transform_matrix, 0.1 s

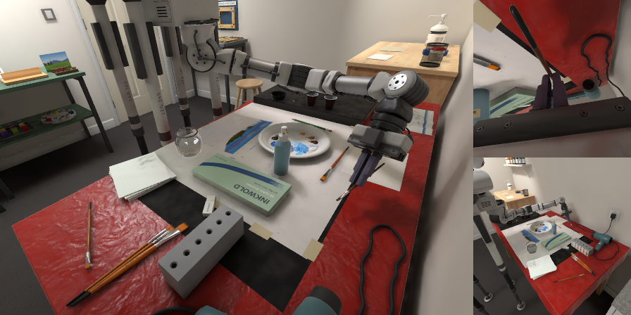R 852 -110 66, -6 -61 -79, 95 -28 14, 5. Base. Camera 913 -589 417, -56 61 -56, 76 65 -4
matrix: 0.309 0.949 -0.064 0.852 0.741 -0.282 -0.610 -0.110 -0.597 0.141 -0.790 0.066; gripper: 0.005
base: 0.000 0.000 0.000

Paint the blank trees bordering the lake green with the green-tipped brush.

matrix: 0.581 0.814 -0.022 0.829 0.710 -0.520 -0.474 -0.081 -0.397 0.260 -0.880 0.082; gripper: 0.000
